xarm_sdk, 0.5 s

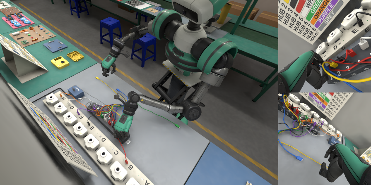R 449 -231 99, -1 0 -100, 98 20 -1, 7, tips 18 31 107, 18 63 108, 6 43 74, -10 40 66, -22 39 60. L 571 188 52, 1 24 -97, -92 -38 -11, 0, tips 16 -36 106, 19 -56 109, 7 -44 63, -10 -42 56, -22 -42 51. Base. Camera 721 516 796, -39 -55 -74, -85 52 6
right.set_servo_cartesian([449.3, -230.5, 99.0, -179.6, -0.3, 101.7])
right.set_gripper_position(65)
right.move_thumb(17.6, 30.9, 106.6)
right.move_index(17.9, 63.4, 108.2)
right.move_middle(6.3, 43.1, 74.3)
right.move_ring(-10.1, 40.1, 65.9)
right.move_little(-21.7, 39.2, 59.9)
left.set_servo_cartesian([570.7, 188.2, 51.8, -173.8, 12.6, -66.2])
left.set_gripper_position(0)
left.move_thumb(16.2, -36.3, 106.2)
left.move_index(18.6, -55.6, 108.8)
left.move_middle(6.7, -44.0, 62.9)
left.move_ring(-10.4, -42.0, 56.3)
left.move_little(-22.0, -41.8, 51.2)
base.move(0.0, 0.0, 0.0)

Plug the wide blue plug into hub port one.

right.set_servo_cartesian([450.3, -230.0, 98.7, -179.5, -0.2, 101.7])
right.set_gripper_position(64)
right.move_thumb(17.7, 30.7, 106.7)
right.move_middle(6.2, 43.5, 73.7)
right.move_ring(-10.2, 40.1, 66.0)
right.move_little(-21.4, 39.7, 59.3)
left.set_servo_cartesian([570.6, 189.9, 43.2, -173.9, 12.7, -66.8])
left.move_thumb(20.4, -58.7, 91.7)
left.move_index(23.7, -34.4, 93.0)
left.move_ring(-10.6, -42.2, 56.2)
left.move_little(-21.3, -40.9, 51.7)
base.move(0.1, 0.1, 0.0)
